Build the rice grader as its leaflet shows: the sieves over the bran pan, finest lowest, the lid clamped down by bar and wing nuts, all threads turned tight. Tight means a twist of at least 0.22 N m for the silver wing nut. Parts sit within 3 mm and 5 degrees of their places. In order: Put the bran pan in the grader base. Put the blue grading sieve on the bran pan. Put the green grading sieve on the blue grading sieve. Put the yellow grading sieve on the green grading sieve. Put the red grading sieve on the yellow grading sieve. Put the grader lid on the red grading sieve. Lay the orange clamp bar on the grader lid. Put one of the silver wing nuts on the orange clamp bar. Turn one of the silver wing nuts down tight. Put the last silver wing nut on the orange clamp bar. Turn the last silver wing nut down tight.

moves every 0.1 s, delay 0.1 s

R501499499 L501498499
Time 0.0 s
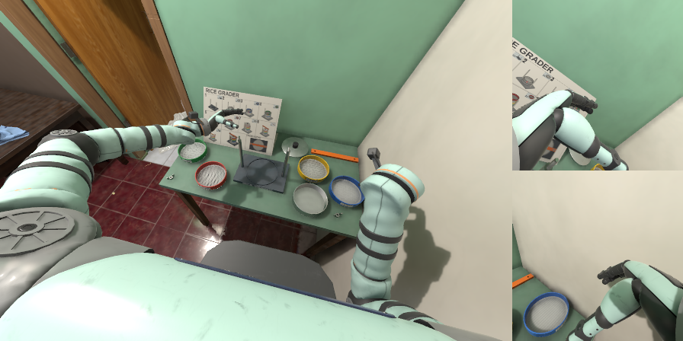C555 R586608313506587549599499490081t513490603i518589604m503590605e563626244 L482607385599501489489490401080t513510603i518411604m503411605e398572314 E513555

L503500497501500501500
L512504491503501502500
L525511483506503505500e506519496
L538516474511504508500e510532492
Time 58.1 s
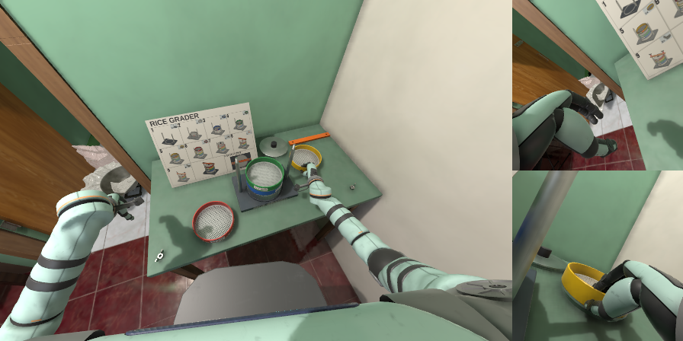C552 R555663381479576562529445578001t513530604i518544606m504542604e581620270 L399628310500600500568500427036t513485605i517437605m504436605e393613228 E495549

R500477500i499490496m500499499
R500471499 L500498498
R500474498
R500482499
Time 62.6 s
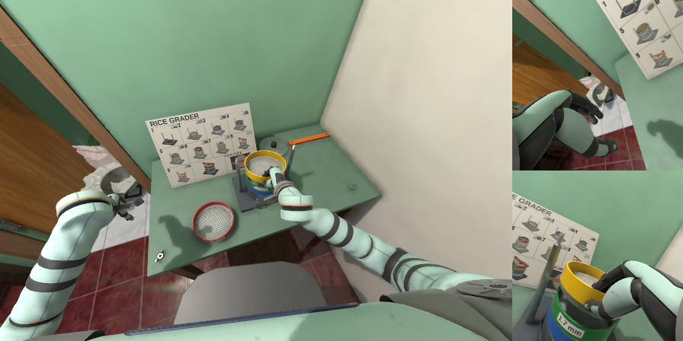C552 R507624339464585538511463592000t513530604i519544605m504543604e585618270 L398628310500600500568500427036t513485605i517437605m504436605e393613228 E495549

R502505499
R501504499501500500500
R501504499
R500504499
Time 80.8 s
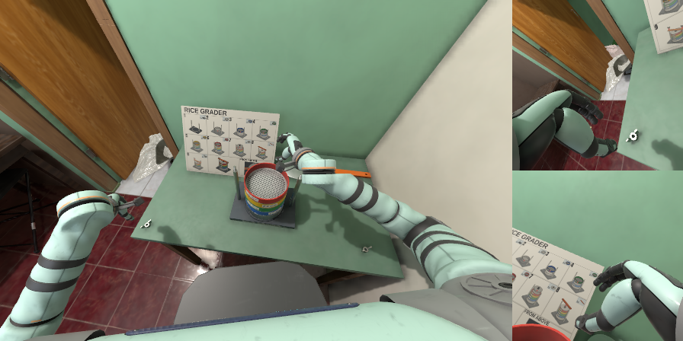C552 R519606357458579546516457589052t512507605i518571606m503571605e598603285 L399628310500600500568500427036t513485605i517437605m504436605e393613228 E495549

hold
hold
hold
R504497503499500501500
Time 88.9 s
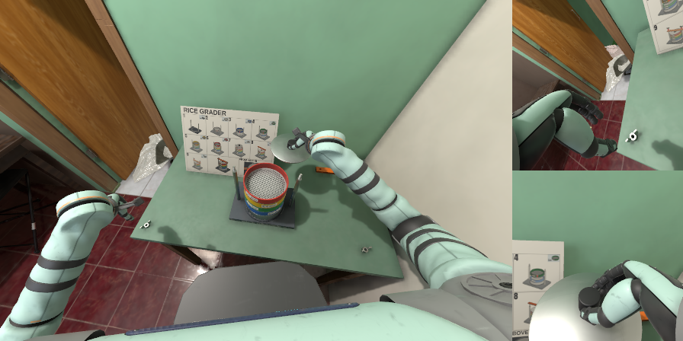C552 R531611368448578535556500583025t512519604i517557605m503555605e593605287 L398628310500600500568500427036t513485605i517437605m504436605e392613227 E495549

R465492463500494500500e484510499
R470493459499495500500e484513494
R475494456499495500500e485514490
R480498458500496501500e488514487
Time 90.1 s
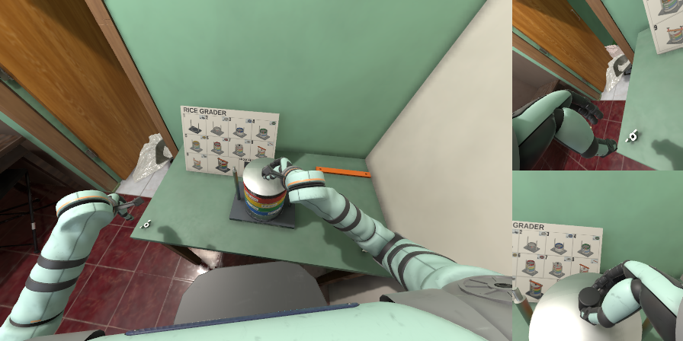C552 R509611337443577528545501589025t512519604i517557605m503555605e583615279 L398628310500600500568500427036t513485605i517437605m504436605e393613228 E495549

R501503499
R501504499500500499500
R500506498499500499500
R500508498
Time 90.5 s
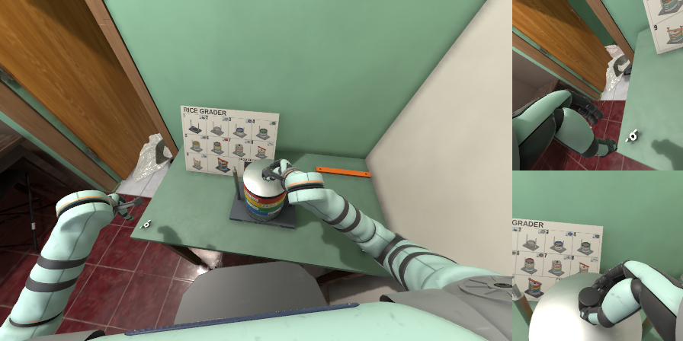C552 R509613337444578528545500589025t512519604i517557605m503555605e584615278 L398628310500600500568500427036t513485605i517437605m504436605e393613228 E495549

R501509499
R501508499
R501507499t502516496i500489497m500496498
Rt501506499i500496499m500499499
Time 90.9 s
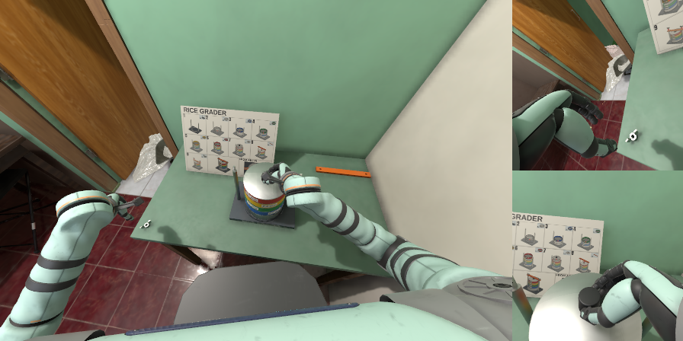C552 R509618337444578527545501589025t512519604i517557605m503555605e585616277 L398628310500600500568500427036t513485605i517437605m504436605e393613228 E495549

Rt500499500i500501500m500501500
Ri500501500m500501501
Rt499498500i499502500m500502501
Rt500498500i500502500m500504501
Rt500495500i500506500m500509501
Rt500491500i500510500m499517501
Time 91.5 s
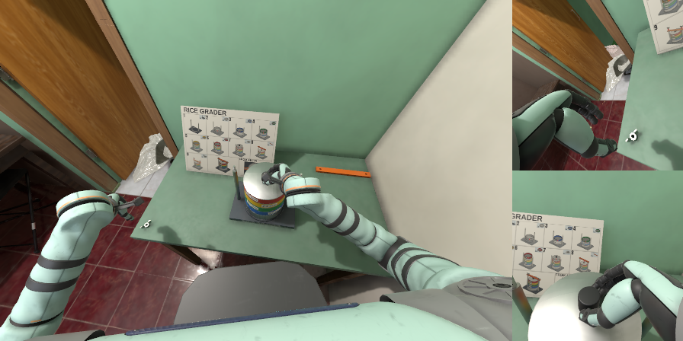C552 R509618337444578527545501589029t512516605i517560606m504556604e585616277 L398628310500600500568500427036t513485605i517437605m504436605e393613228 E495549

Rt500493500m499518501
Rm499518501
Rm499514501
hold
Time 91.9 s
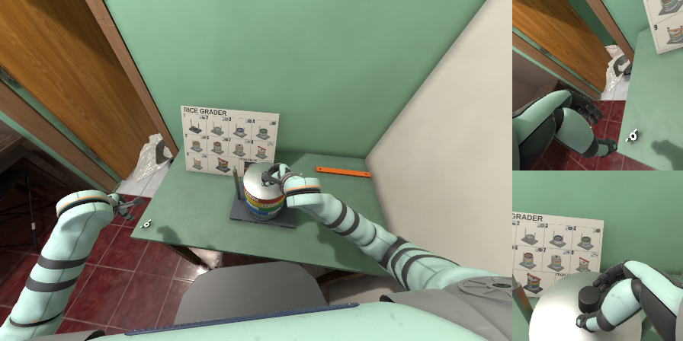C552 R509618337444578528545500589048t512509605i517569606m504569604e585616277 L399628311500600500568500427036t513485605i517437605m504436605e393613228 E495549

Rt501500500m498507501
Rm498504501
Rm498503502
Rm498502502
Rm498501502
R500500500m498500501
R500494500m498499501e499498504
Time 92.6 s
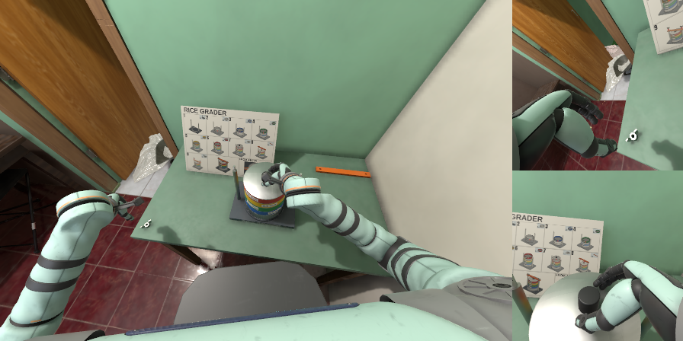C552 R509618337444578528545500589051t513509605i517569606m504574605e585616277 L398628311500600500568500427036t513485605i517437605m504436605e393613228 E495549

R501486501499500500500t500501500i501499500m499499500
R508479509498499498500m501496500
R517479517496498496500m501495499
R527489525494498494500t500506499i500497499m501498499
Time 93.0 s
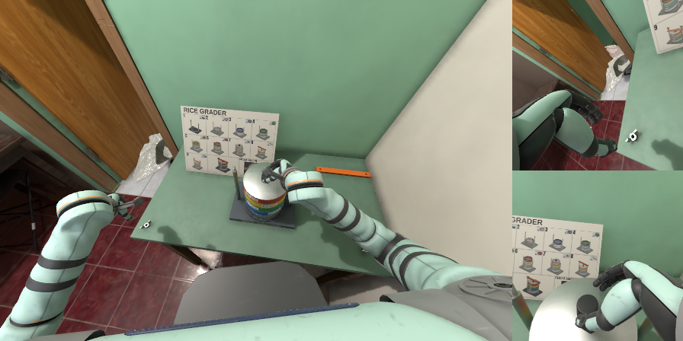C552 R510613339445579526544501590049t513509605i518569606m503573606e584614280 L398628310500600500568500427036t513485605i517437605m504436605e393613228 E495549

R535501530494497492500t500501500i499500500m500498500e523479514
R539509530494497491500i500501500m500499500e527478509
R540512528494497491500e524481506
R540514526494496491500e521483504
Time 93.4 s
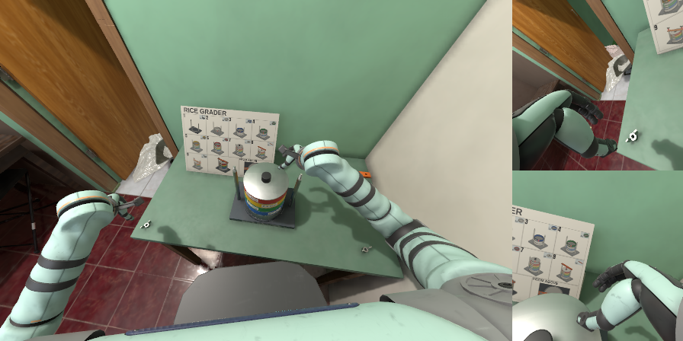C552 R525613351454587516541505591045t513511604i518568605m503570605e592606286 L398628310500600500568500427036t513485605i517437605m504436605e393613228 E495549

R539515525495496491500e517484503
R539516524496496491500
R540517523496496491500
R540517522497496491500
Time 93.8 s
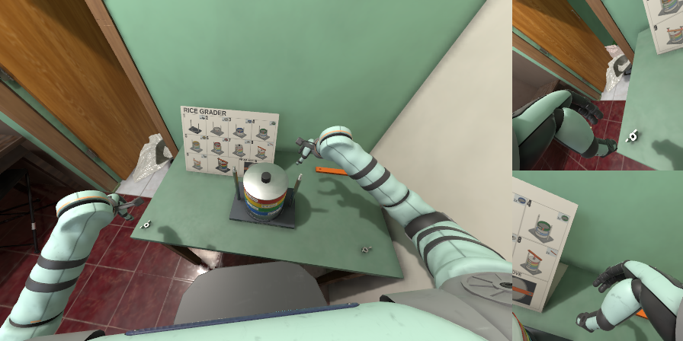C552 R542621363466594506536507593046t513510604i518569605m503569605e600599287 L398628310500600500568500427036t513485605i517437605m504436605e392613228 E495549

R540517521498496491500
R541519520498496491500
R542519518499495492500
R542519516500495492500
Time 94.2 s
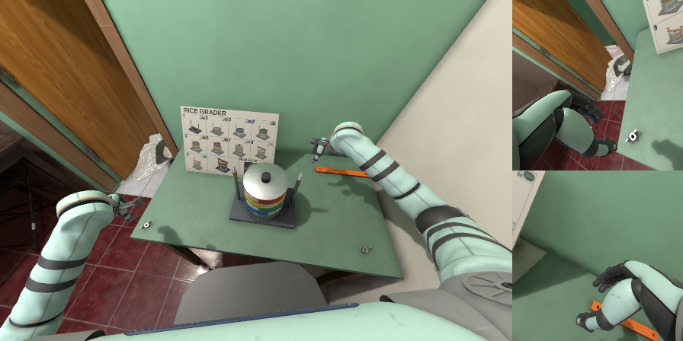C552 R563631373480598498529508595046t513510604i518569605m503569605e604594288 L398628310500600500568500427036t513485605i517437605m504436605e392613227 E495549

R542520514501495492500
R543520511501495493500
R543521509501495493500
R543522506502496494500
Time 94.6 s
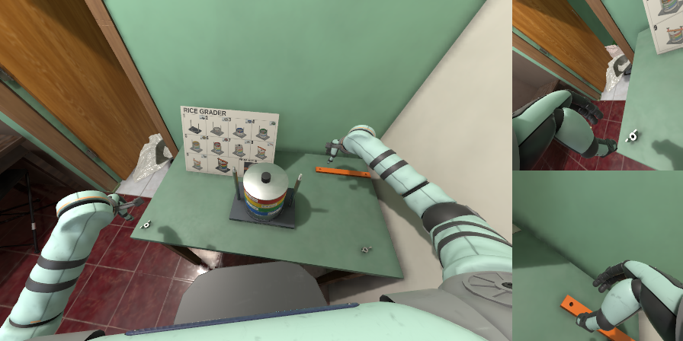C552 R580639379489599497523506597046t513510604i518569605m503569605e606592288 L398628310500600500568500427036t513485605i517437605m504436605e392613227 E495549

R542523503503496495500
R538524500503496495500
R532524498502496496500
R521521498502497497500
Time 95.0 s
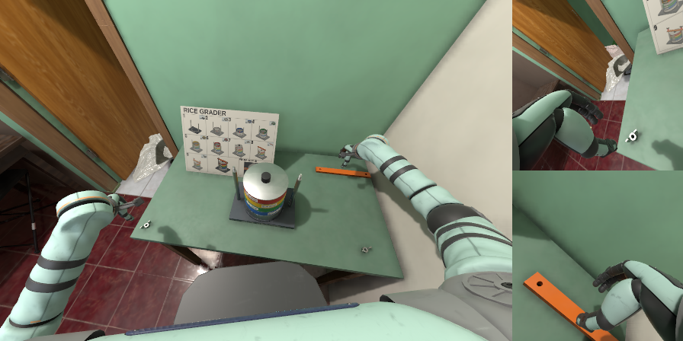C552 R599649381497600499517501599046t513510604i518569605m503569605e607592287 L398628310500600500568500427036t513485605i517437605m504436605e392613227 E495549

R510516498
R503508498
hold
R499499499
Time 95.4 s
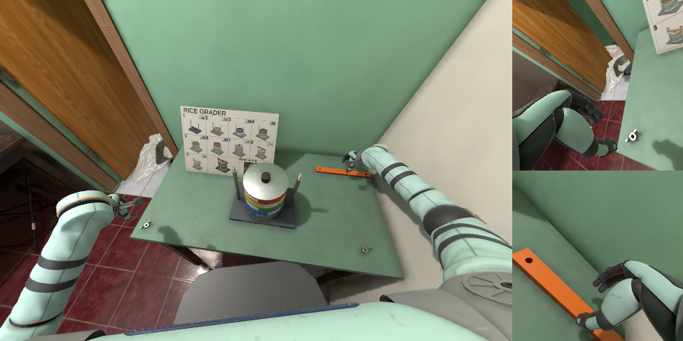C552 R605657381500600500514500599046t513510604i518569605m503569605e605593286 L398628310500600500568500427036t513485605i517437605m504436605e392613227 E495549

hold
R500499499
R500504499
R499511499
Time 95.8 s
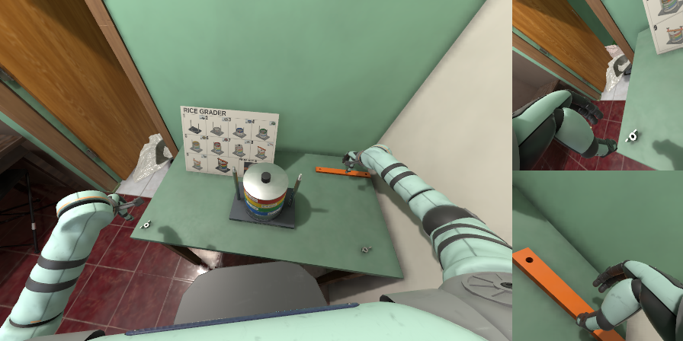C552 R605657381500600501514499599046t513510604i518569605m503569605e605594287 L398628310500600500568500427036t513485605i517437605m504436605e392613227 E495549

R499516499499500499500
R499519498
R500515499
R500509499
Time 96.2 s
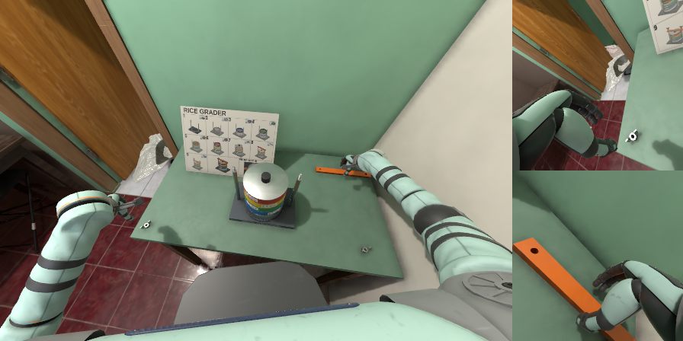C552 R605665380500600499514500599046t513510604i518569605m503569605e602596288 L398628310500600500568500427036t513485605i517437605m504436605e392613227 E495549

R500503499
hold
hold
Rt500503500i500497500m500497500
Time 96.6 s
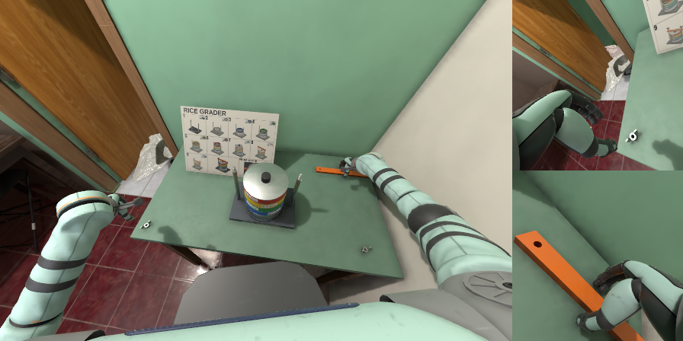C552 R605667381501600500514500599046t513510604i518569605m503569605e600597289 L398628310500600500568500427036t513485605i517437605m504436605e392613228 E495549

Rt500505500i500495500m500495500
hold
Rt500504500i500495500m500495500
Rt500504500i500495500m500495500
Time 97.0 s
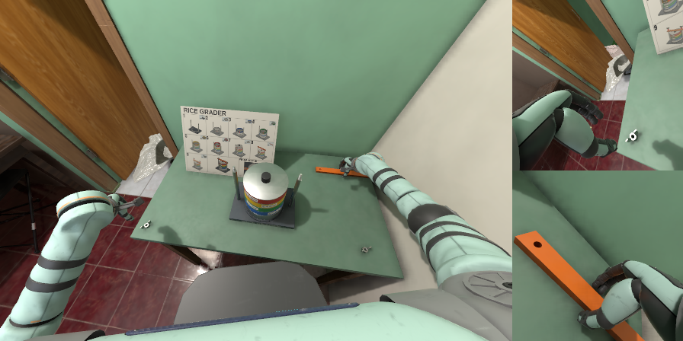C552 R605667381501600500514500599039t513514605i518565605m503565605e600597289 L398628310500600500568500427036t513485605i517437605m504436605e392613228 E495549

Rt500504500i500495500m500495500
Rt500504500i500494500m500495500
Rt500504500i500494500m500495500
Rt500504500i500494500m500495500
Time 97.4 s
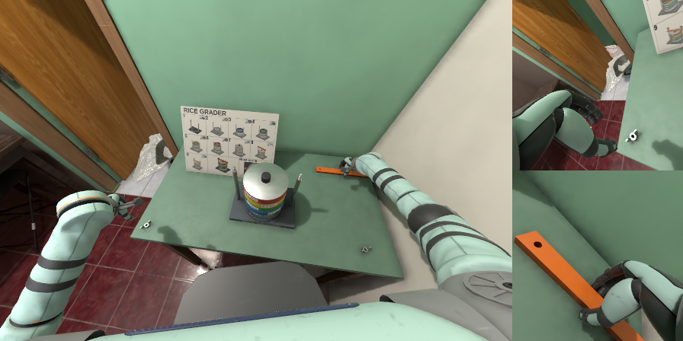C552 R605667381500600500514500599030t513518605i518561606m503559605e600597289 L398628310500600500568500427036t513485605i517437605m504436605e392613228 E495549

Rt500505500i500494500m500495500
Rt499500500i500493500m500501500
Rt500502499i500497499m500499499
Rt500510498i499493498m500496499
Rt501519495i499489496m500493498
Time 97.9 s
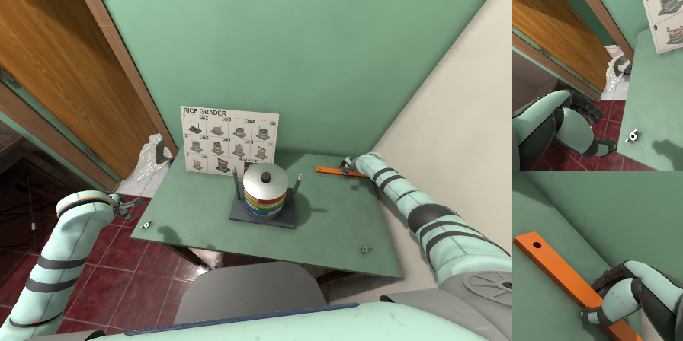C552 R605667381500600500514500599026t513518605i518556606m503557605e600597289 L398628310500600500568500427036t513485605i517437605m504436605e392613228 E495549

R500499498t502524493i499485495m500492498
R500494499
R500487499m501492497
R500477499
R500471499
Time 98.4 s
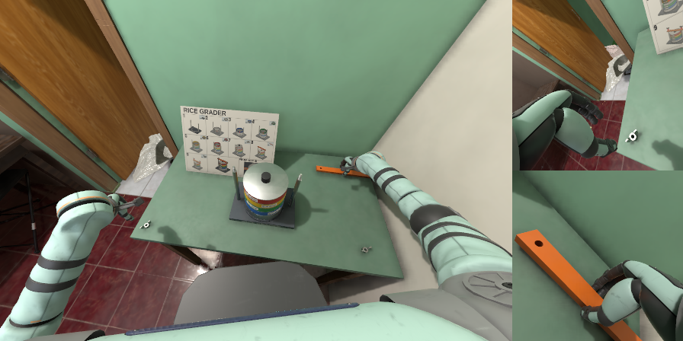C552 R605665380500600500514500599023t513521605i518556605m503556606e601596288 L398628310500600500568500427036t513485605i517437605m504436605e392613227 E495549

R499475499
R499482499
R500490499
hold
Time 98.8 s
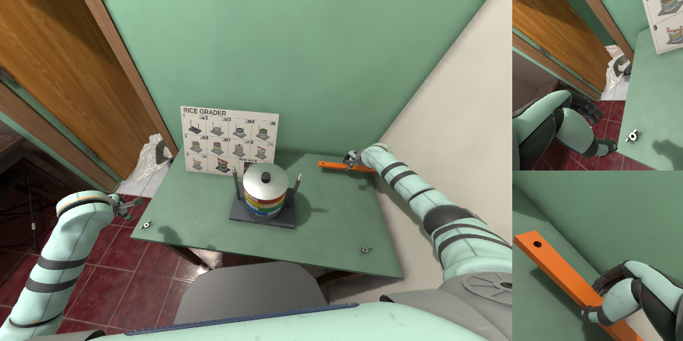C552 R605655380501600500514500599023t513521605i518555605m504556605e606593286 L398628310500600500568500427036t513485605i517437605m504436605e392613228 E495549

hold
R495491502
R489484505
R479479509
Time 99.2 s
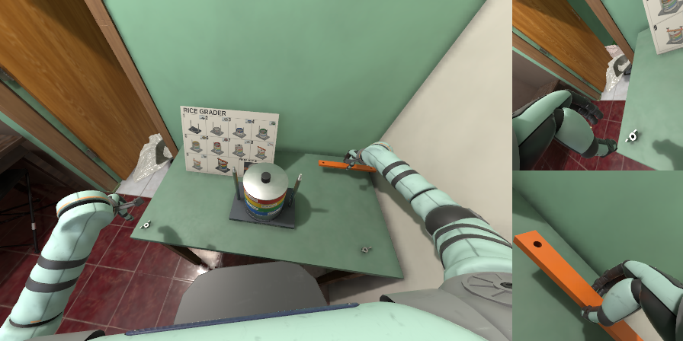C552 R604654381500600500514500599023t513521605i518555605m504556605e606593286 L398628310500600500568500427036t513485605i517437605m504436605e392613227 E495549

R469476513
R463471513
R461465510
R463461505e496490512
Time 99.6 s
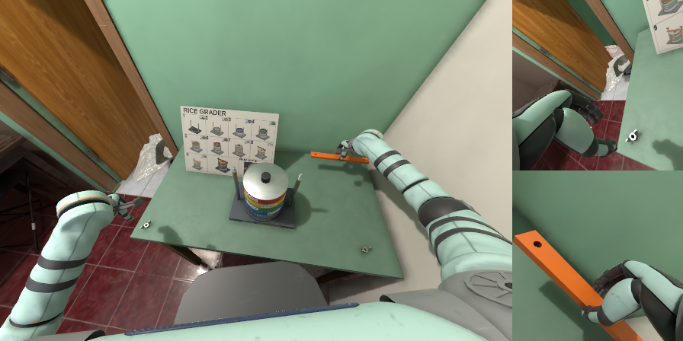C552 R592644386501600500514500599023t513521605i518555605m504556605e603591291 L398628310500600500568500427036t513485605i517437605m504436605e392613227 E495549

R465459501
R468460500
R471465500
R477474501
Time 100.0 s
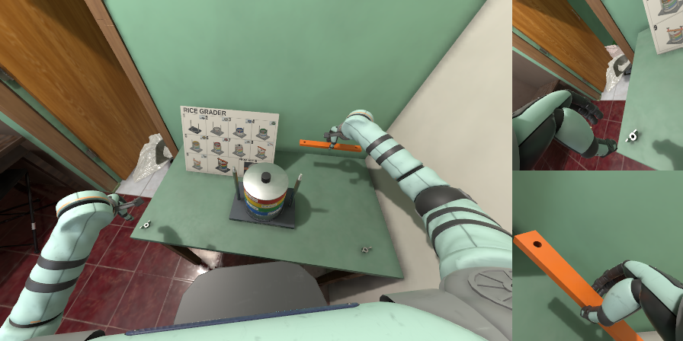C552 R577627388501600500515500599023t513521605i518555605m504556605e601587296 L398628310500600500568500427036t513485605i517437605m504436605e392613227 E495549

R484482502
R492490501
hold
R500498499
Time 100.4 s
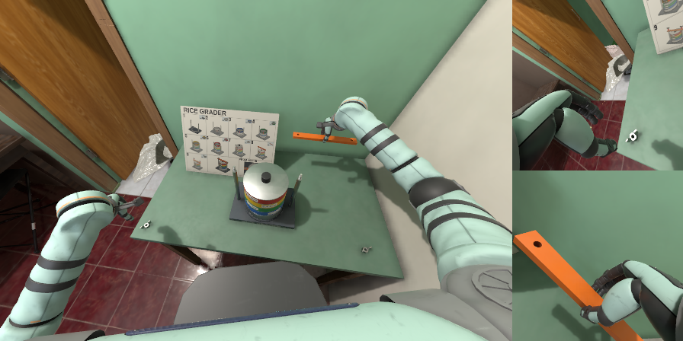C552 R569620389501600500515500599023t513521605i518555605m504556605e599585300 L398628310500600500568500427036t513485605i517437605m504436605e393613227 E495549

hold
B500500499
B496505492
B490515479
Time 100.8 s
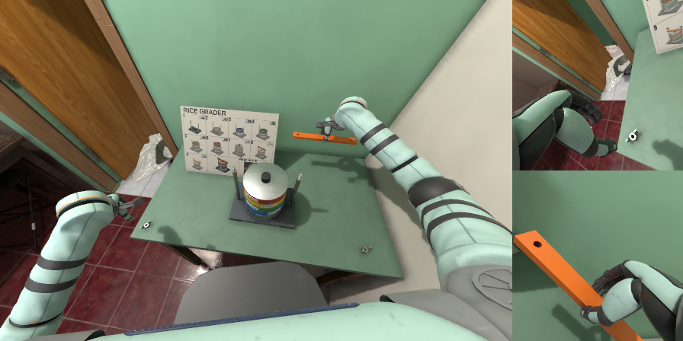C552 R569620389501600500514500599023t513521605i518555605m504556605e599585300 L398628310500600500568500427036t513485605i517437605m504436605e392613227 E495549

Rt503522493 B483525464
B477534450
B473541440
B471546434
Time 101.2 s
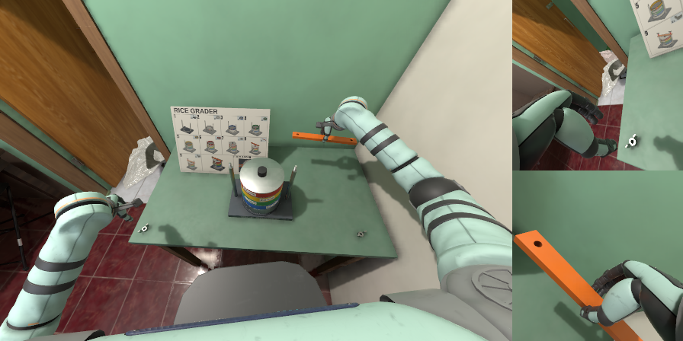C552 R568620388500600500514500599023t513521605i518555605m504556605e597585294 L398628309500600500568500427036t513485605i517437605m504436605e388613226 E495549

B469548430
B470547431
B472545435
B475539443
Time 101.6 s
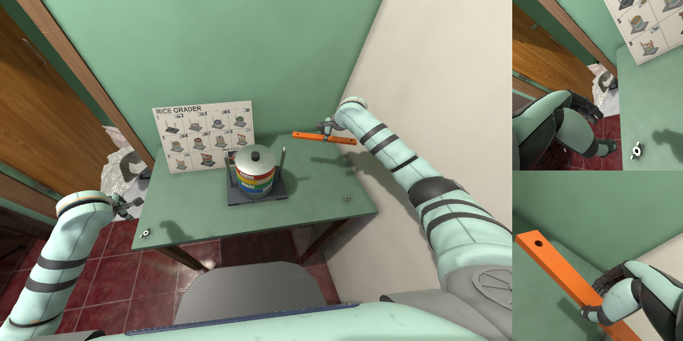C552 R569619389501600500514500599023t514521605i518555605m504556605e599585301 L398628311500600500568500427036t513485605i517437605m504436605e393613228 E495549

B479531454
B485522467
B491512482
hold
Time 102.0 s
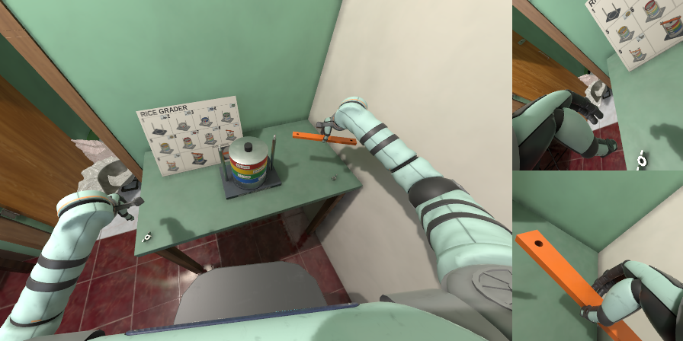C552 R570619390501600500514500599023t514521605i518555605m504556605e600585301 L399628311501600500568500427036t513485605i517437605m504436605e394613229 E495549

hold
hold
hold
hold
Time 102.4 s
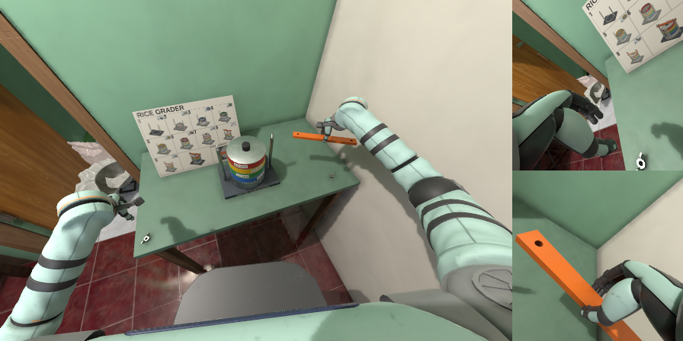C552 R569620389500600500515500599023t514521605i518555605m504556605e598585299 L398628310500600500568500427036t513485605i517437605m504436605e392613227 E495549

hold
hold
hold
hold
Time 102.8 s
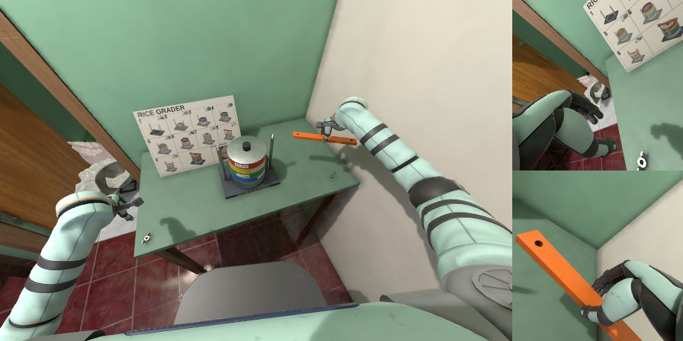C552 R569619389501600500515500599023t514521605i518555605m504556605e599585300 L399628310500600500568500427036t513485605i517437605m504436605e393613228 E495549

R496493501500499500500
R489486502500498500500
R479482504500497500500
R469480506500495500500
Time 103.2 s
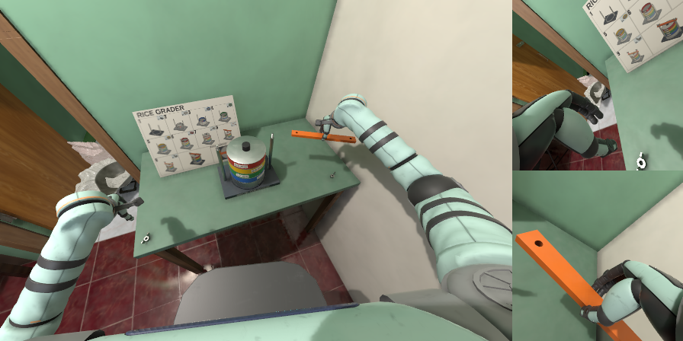C552 R566616390500600500513500599023t514521605i518555605m504556605e596583303 L398628310500600500568500427036t513485605i517437605m504436605e392613227 E495549

R461479508500493501500
R456480508500492501500
R454481505500492501500
R453482502500491501500
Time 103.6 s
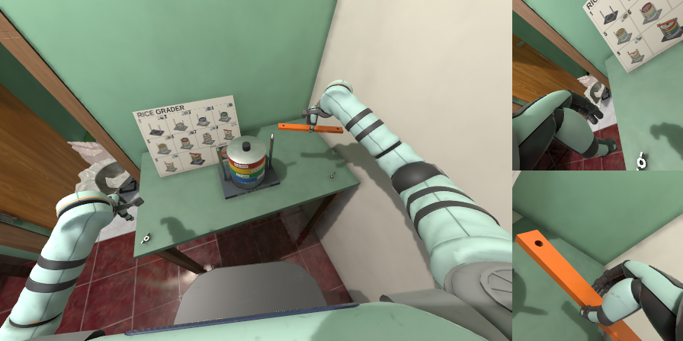C552 R551609393500600499503501600023t514521605i518555605m504556605e588581308 L398628310500600500568500427036t513485605i517437605m504436605e392613227 E495549

R452484498500491501500
R453487493500491501500
R453489488500490501500
R454491485500490501500m499491497
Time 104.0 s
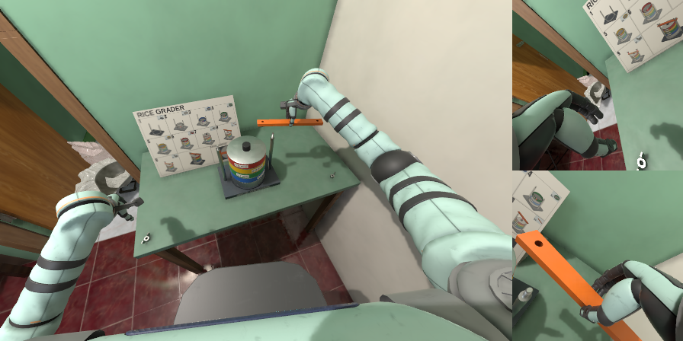C552 R530603393499600499490501599023t514521605i518555605m504556605e577578314 L399628310500600500568500427036t513485605i517437605m504436605e393613227 E495549

R455492482500491501500
R456492479500491501500
R456492477500491501500
R457494477500492501500
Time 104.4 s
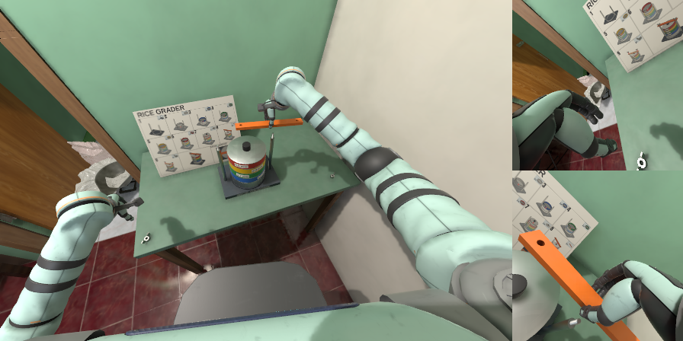C552 R509600386498600499476501597022t514520605i518555605m502555605e568578316 L399628310500600500568500427036t513485605i517437605m504436605e393613227 E495549

R462500479500493501500
R468505482500494501500t501523493m501493497
R480510488
R493512494
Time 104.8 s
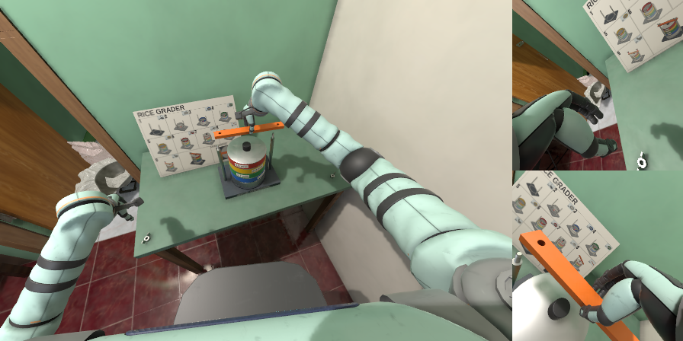C552 R491601377497600498465501594023t514520605i518555605m503555605e559580316 L399628310500600500568500427036t513485605i517437605m504436605e393613227 E495549

R500508498
hold
hold
Rt500522493i500486496m501492497
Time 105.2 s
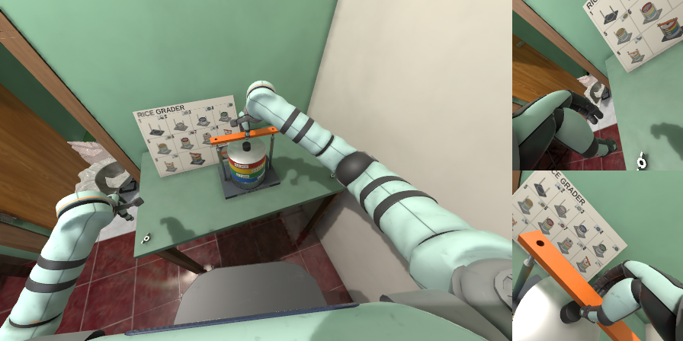C552 R489605376497600498465501594023t514521605i518556605m503556605e559582316 L399628310500600500568500427036t513485605i517437605m504436605e393613227 E495549

hold
hold
hold
R502498498
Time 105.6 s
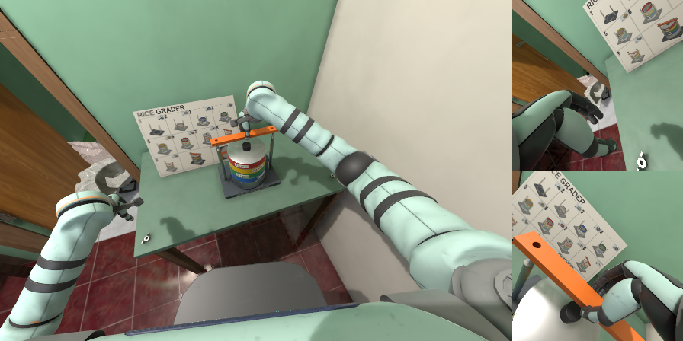C552 R490605376497600498465501594023t513521605i519555606m504556605e559582316 L399628310500600500568500427036t513485605i517437605m504436605e393613227 E495549

hold
hold
hold
R501499498500501500500
R501500497501503499500
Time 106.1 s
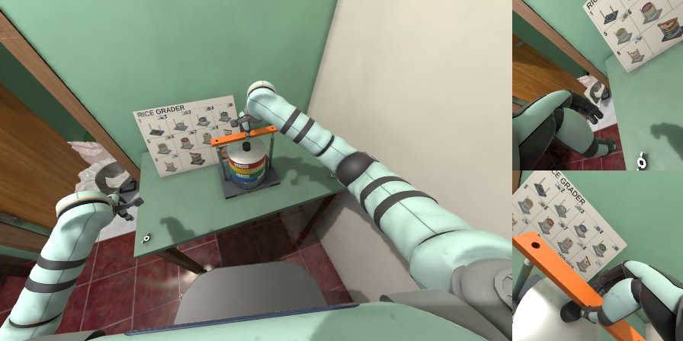C552 R490605376497600498465501594023t512521605i519555606m504556605e559582316 L399628310500600500568500427036t513485605i517437605m504436605e393613227 E495549

R501501496502504498500
R501501496502504498500
Rt503522493m500491496
hold
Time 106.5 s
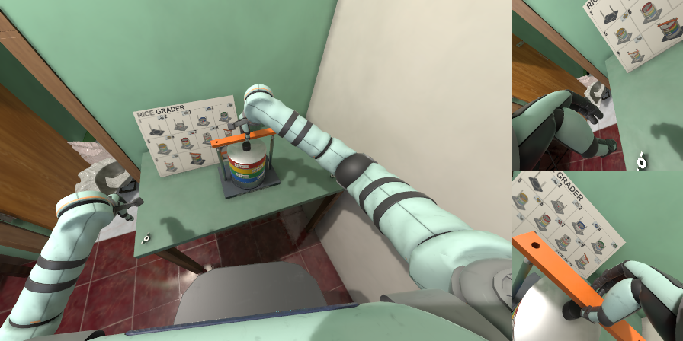C552 R490606375500600501470499595023t512521605i519555606m504556605e559583315 L399628310500600500568500427036t513485605i517437605m504436605e393613227 E495549

hold
R501500500
R500502500500500501500
R500503500
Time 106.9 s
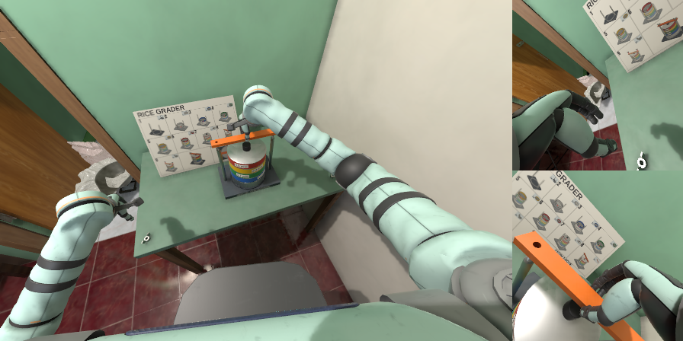C552 R490606375500600501470499595023t513520605i519555606m504556605e558583315 L399628310500600500568500427036t513485605i517437605m504436605e393613227 E495549

R501504499
R501505499
R501504499
hold
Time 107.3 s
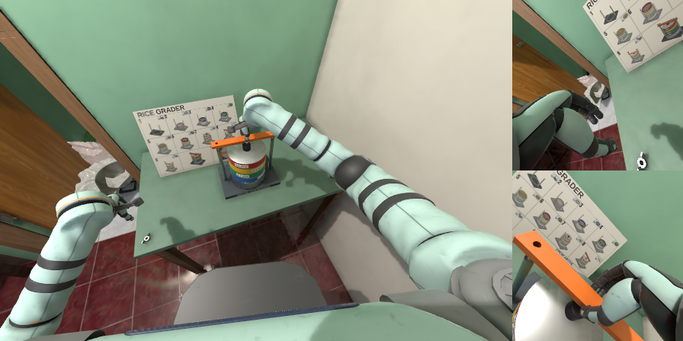C552 R489609375499600500470499595023t513520605i519555606m504556605e558584315 L399628310500600500568500427036t513485605i517437605m504436605e393613227 E495549

hold
hold
R501496499
R501493499
R501491499
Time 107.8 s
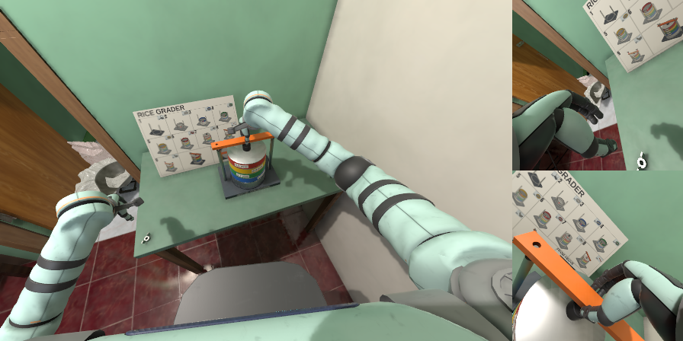C552 R489609375499600500470499595023t513520605i519555606m504556605e558584315 L399628310500600500568500427036t513485605i517437605m504436605e393613227 E495549

R501491499
R502491499
R502492499
R501494499
